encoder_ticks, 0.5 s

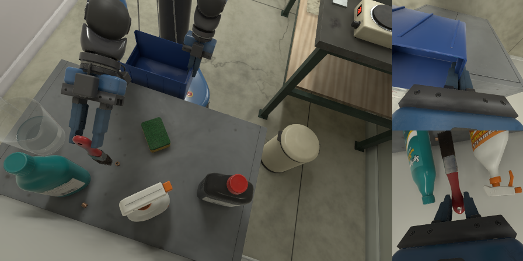R joints -22 28 84 -27 -55 30, 754 -36 1154, 89 -5 -45, 7 100 2, 30. L joints -13 -18 120 0 -79 4, 398 139 937, 38 -9 -92, 17 98 -3, 7. Torso joints 806. Camera 871 139 1564, -38 6 -92, -12 99 12
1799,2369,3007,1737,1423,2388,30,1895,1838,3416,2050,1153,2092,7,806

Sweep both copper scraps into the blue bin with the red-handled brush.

1799,2370,3012,1738,1418,2386,0,1900,1838,3423,2060,1147,2089,0,754
